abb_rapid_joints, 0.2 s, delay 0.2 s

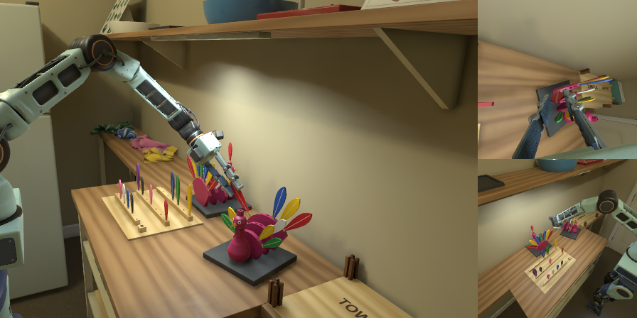R joints -29 53 -7 78 -51 55 36, 681 80 1022, 40 -60 -69, 21 -68 71, 30. Torso joints 449. Base. Camera 138 -910 1436, 47 84 -27, 87 -48 3
MoveAbsJ [-29.4,52.6,-7.4,78.1,-51.4,55.0,36.2], vmax, fine, tool0;
g_MoveTo 30.3;
Set_torso [449.0];
Set_base [0.0,0.0,0.0];

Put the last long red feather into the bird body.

MoveAbsJ [-28.8,53.2,-7.7,78.2,-51.7,53.9,36.5], vmax, fine, tool0;
g_MoveTo 0.0;
